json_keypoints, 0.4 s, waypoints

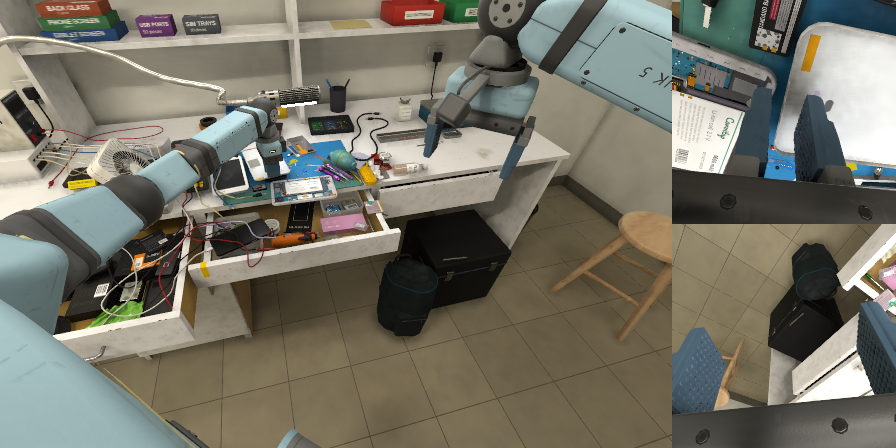R 558 81 332, 0 0 -100, 0 100 0, 94. L 702 608 47, -1 0 -100, 56 83 0, 20. Camera 138 43 555, 62 38 -69, 52 -86 0
{"right": {"points": [558.3, 80.6, 452.2, 558.3, 23.7, 332.2, 558.3, 137.7, 332.3]}, "left": {"points": [702.6, 607.6, 167.2, 713.0, 624.1, 47.1, 690.5, 591.2, 47.3]}}

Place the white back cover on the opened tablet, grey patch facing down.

{"right": {"points": [558.4, 80.7, 452.2, 558.4, 23.7, 332.1, 558.4, 137.7, 332.2]}, "left": {"points": [701.9, 608.4, 153.0, 712.9, 624.5, 32.9, 690.5, 591.5, 33.1]}}
